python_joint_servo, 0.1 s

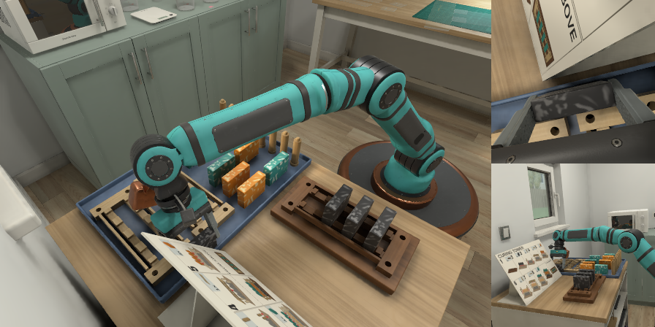R joints 16 40 54 21 92 73, 993 -187 855, -1 38 -93, 100 2 0, 86. Camera 1153 128 1436, -50 -51 -70, -71 71 -1
arm.servo_j([0.282, 0.701, 0.945, 0.367, 1.609, 1.266])
arm.gripper.move(0.086)

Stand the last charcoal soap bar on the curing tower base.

arm.servo_j([0.283, 0.701, 0.942, 0.368, 1.612, 1.267])
arm.gripper.move(0.076)
